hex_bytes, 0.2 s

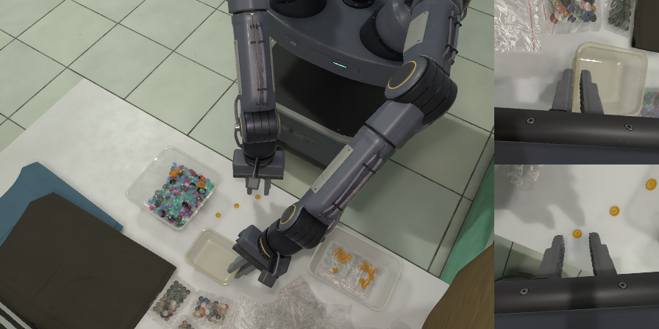R 16 925 482, 0 99 -12, -100 0 6, 29. L -34 933 289, -58 80 -12, -75 -47 46, 8. Camera 968, -1 86 51, 100 1 0

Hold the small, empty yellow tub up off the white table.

800800800800800800BCF7FE8077FB800800800F43
